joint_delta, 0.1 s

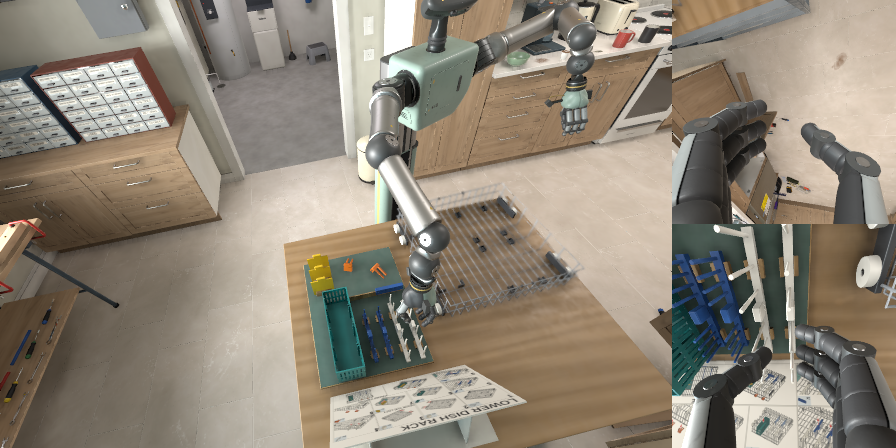R joints 97 48 -126 46 -62 16 27, 635 -597 125, 13 -13 -98, 39 92 -7, 24, tips 0 -22 145, 23 20 147, 0 20 147, -23 20 147. L joints 135 69 -120 128 -81 5 107, 471 342 301, 28 1 -96, -73 64 -21, 35, tips 0 27 145, 23 -26 146, 0 -26 146, -23 -26 147. Torso joints 835. Base. Camera 869 -943 1014, -59 31 -75, 56 82 -10

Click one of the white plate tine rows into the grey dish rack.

R500507504515501489509499t500501500i500500500m500500500r500500500 L500500500499500500500501t500500500i500500500m500500500r500500500 B500500500
